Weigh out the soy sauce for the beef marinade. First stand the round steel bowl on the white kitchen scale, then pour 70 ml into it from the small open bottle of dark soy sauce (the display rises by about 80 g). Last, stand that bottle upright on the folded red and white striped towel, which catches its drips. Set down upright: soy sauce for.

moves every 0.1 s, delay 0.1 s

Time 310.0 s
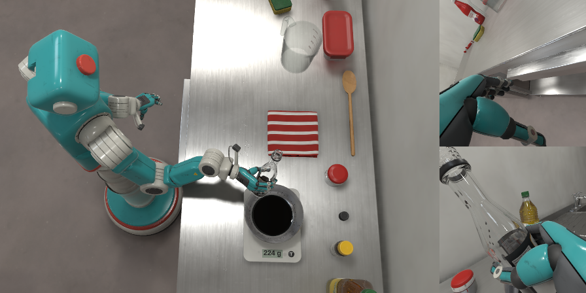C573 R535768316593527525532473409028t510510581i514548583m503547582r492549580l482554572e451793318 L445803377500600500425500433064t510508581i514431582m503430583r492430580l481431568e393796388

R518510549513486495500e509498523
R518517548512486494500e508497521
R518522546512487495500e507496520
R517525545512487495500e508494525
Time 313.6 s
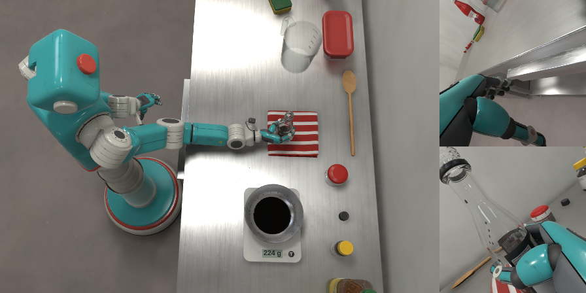C573 R552792358578498563563495422028t511510581i514548582m502547582r492548580l482553572e462782349 L445803377500600500425500433064t510508581i514431582m503430583r492430580l481431568e393796388

Rt500498500i500503500m500503500r500503500l500503500
Rt500496500i500505500m500505500r500505500l500505500
Rt500487500i500516500m500517500r500515500l500509499
Rt500486500i500516500r500514500l500508498
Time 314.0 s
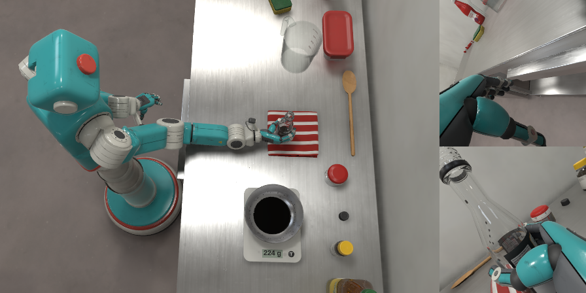C573 R552792358578498563563496422036t511506581i514553582m502551582r492552581l482558572e462782349 L445803377500600500425500433064t510508581i514431582m503430583r492430580l481431568e393796388

Rt500492501i500510500l500505499
Rt499499501m501504500l500503499
hold
Rt499500500i499501500m500502500r500502500l499503499
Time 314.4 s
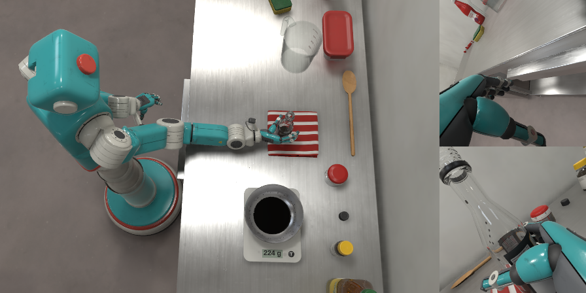C573 R552792358578498563563495422060t510495582i514565583m502565583r492565581l482565570e462782349 L445803377500600500425500433064t510508581i514431582m503430583r492430580l481431568e393796388

R493497494t500499500m500502500r500502500
R486496488499500500500t500496499i500504499m500504500r500505500l500503498
R478492482
R473487479l500502499
